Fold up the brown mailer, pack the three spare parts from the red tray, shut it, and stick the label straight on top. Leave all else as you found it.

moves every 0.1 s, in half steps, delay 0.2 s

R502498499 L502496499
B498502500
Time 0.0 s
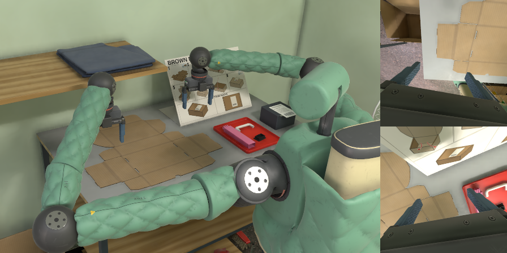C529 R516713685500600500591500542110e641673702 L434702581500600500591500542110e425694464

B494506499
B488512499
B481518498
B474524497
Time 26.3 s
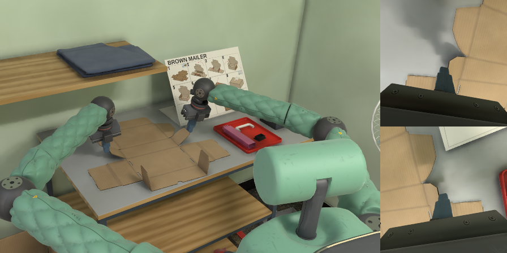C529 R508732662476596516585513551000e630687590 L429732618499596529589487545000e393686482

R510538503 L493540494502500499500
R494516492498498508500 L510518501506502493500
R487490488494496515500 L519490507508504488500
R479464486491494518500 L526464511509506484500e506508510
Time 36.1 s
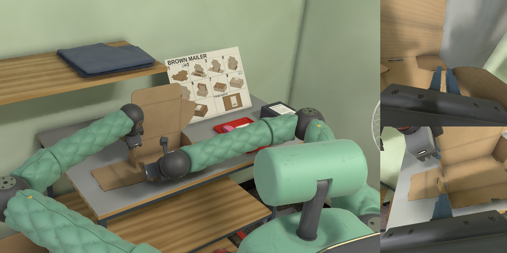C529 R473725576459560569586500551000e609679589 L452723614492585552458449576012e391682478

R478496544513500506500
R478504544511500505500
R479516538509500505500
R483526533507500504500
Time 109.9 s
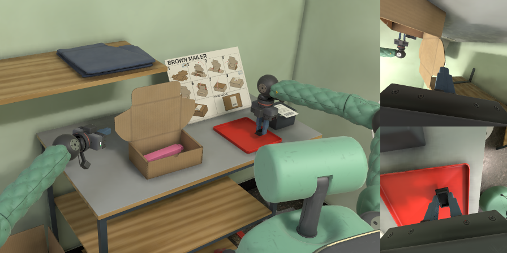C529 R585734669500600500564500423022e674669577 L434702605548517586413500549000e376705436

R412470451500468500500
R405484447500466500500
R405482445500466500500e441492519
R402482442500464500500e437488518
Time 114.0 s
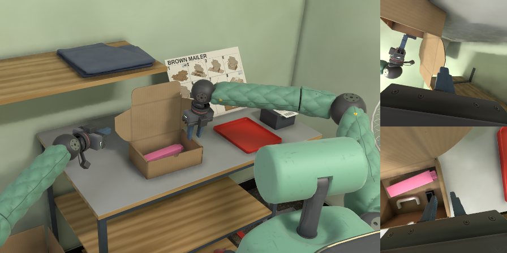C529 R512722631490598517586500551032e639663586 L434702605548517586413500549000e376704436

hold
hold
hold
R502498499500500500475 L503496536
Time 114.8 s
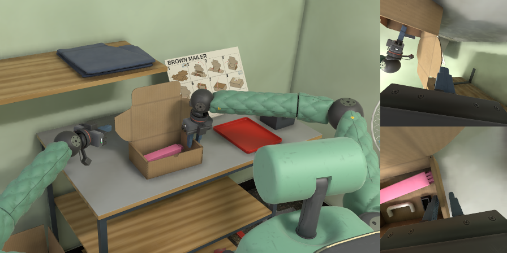C529 R512731632490598518586500551016e639668587 L434702612549517586413500549000e377706443

L551492479503506503531
R501496496501500502497 L546498475502516501500
R499496498499500502504 L544498490500528500513
R500498500500500500500 L546500506500536500500
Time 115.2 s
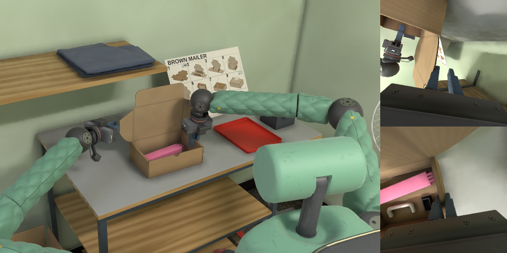C529 R512731633490598518586500551009e639668587 L441702617549517586413499550021e379704449

L548498515502540501504
L549496524500538500500e544550583
L550494528500534500483e546534588
L551494533500532500500e550526591
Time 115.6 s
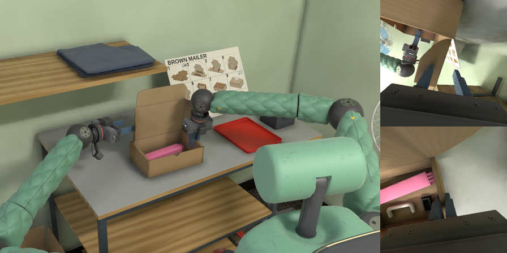C529 R512731633489598517586500551009e640668587 L451702617568517571428498569047e384717457

L549498534500530500468e552520591
L530496525502518501500
L514498510502506501492
L503496503502502501485
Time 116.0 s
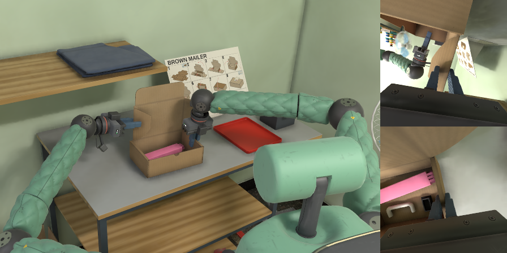C529 R512731633489598517586501551009e640668587 L460702624583517553446499584016e392721473

L504496501502500501500
hold
hold
hold
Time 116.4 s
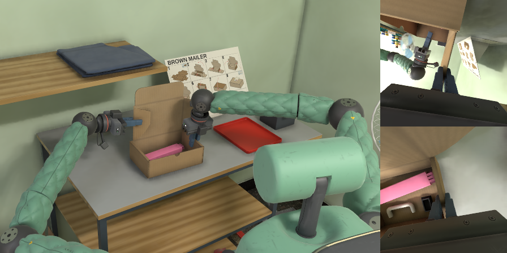C529 R512731633489598517586500551009e640668587 L461702625585517550450497586006e394722476

R499496498500500500519
hold
hold
hold
R506482493502500501506 L501496498
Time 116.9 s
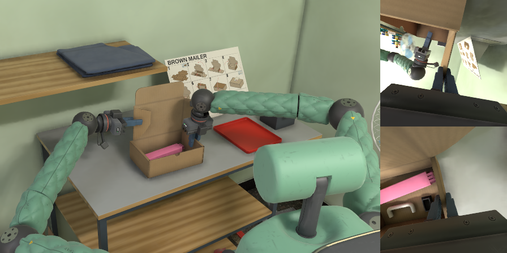C529 R512731633489598517586501551024e639668587 L461702625585517550449497586006e394722476

R510456486
R516434481500500500500e504474495
R520430481
R526444489491510504494
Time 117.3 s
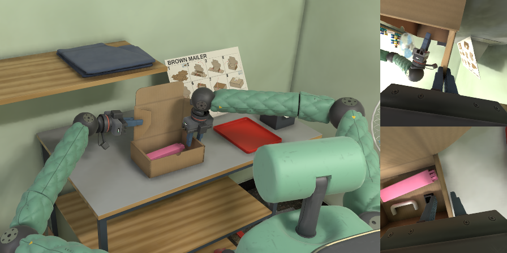C529 R512727631489598518586500551034e641666586 L462702626585517551449497586006e394722476

R531468500473528513500
R535484510461540520487
R536488512458542524500
R534486512458544524494 L502496499
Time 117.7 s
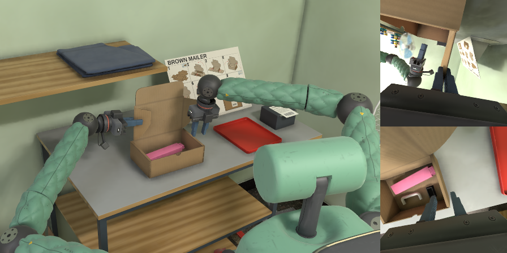C529 R517716629486598511590508543030e646663585 L461702625584517551449497586006e394722476

R529484514460542524500
R522484519460542524500e523540500
R511482520458542524500e512534501
R504482522458544524496e510542503
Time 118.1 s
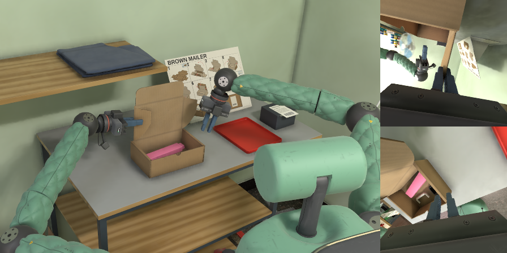C529 R523714632471595490595530511015e655671584 L462702626584517551449497586006e394722476

R499482525460544524500e505546505
R497480526458544524500e506542502
R496478528458544524500
R496478530460542524497
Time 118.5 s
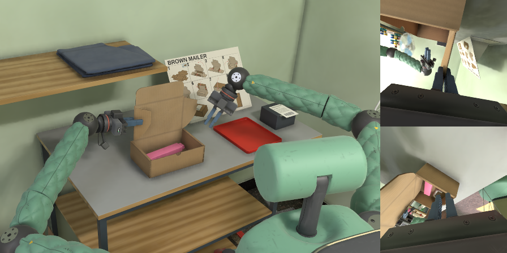C529 R525710637447581474583543465011e661677583 L462702626584517551449497586006e394722476

R495478532460542524500
R497480532460544524500
R497478532458544524500
R499476535458544524494
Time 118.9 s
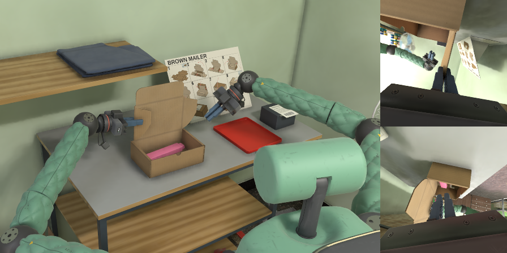C529 R524706644426561473558539429006e666685582 L462702626584517551449497586006e394722476

R499478535460542524500e511528497
R498478537460544524500
R498478537460544524500
R501484527468534518500
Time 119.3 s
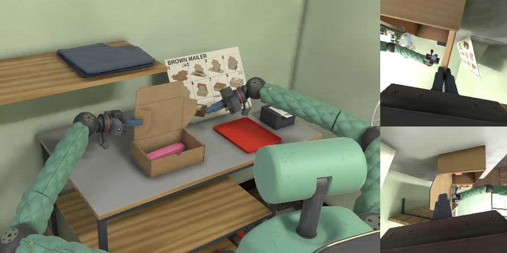C529 R524702652410540484526520406000e671690581 L462702626584517551449497586006e394722476

R501490513485516510500
R500494500497504503500
hold
hold
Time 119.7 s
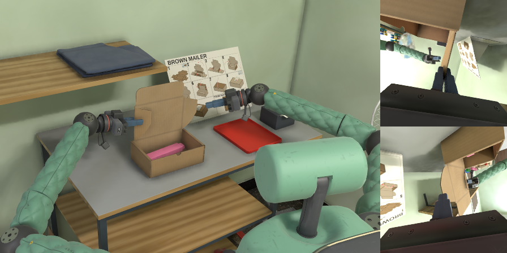C529 R523699658403526498502500400000e675693579 L462702626584517551449497586006e394722476

hold
R499498498
R497498497
hold
R499496496
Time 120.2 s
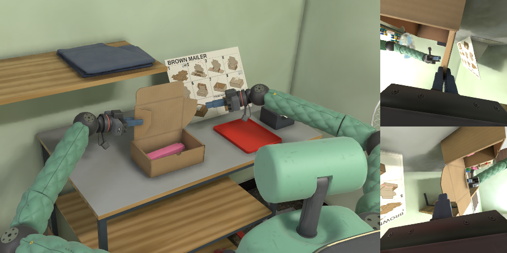C529 R523699658403526499501500400000e675693579 L462702626584517551449497586006e394722476

hold
hold
R472496526500496500500 L499500496
R445496547500494500500 L497504495502500499500
R428500526501494498500
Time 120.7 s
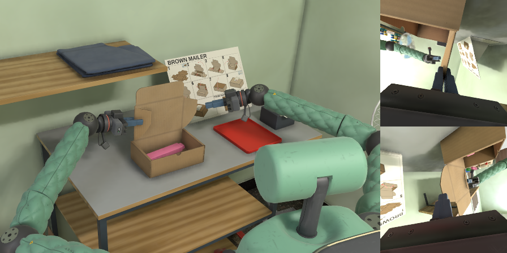C529 R523699658403526499501500400000e675693579 L462702626584517551449497586006e394722476

R436498492502498501510
R465492461504498501500e480502505
R495494445504494501531e505506497
R504492449501484502500e493514502
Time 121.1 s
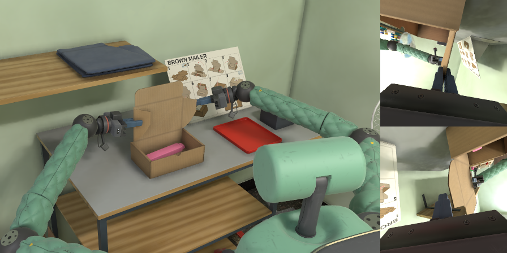C529 R509700662404526495505500400000e661694584 L461703625585515551449497586006e394724476

R489500456499472502514e462526510 L502498501
R473500463500464500500
R463496467501462498503
R457500467501462498500
